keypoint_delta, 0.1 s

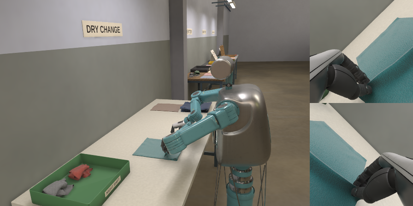R 112 689 1589, -22 97 8, -92 -23 32, 1, tips 16 35 125, 20 51 125, 5 51 126. L 41 690 1382, -22 97 8, 92 23 -33, 1, tips 16 -34 125, 21 -49 125, 9 -51 126. Base. Camera 1539, -1 26 96, 100 5 0

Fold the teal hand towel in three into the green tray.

R501511500487497504496498501t503530486i499482490m500489494 L501511501487497503495498500t503467486i497520490m497511493
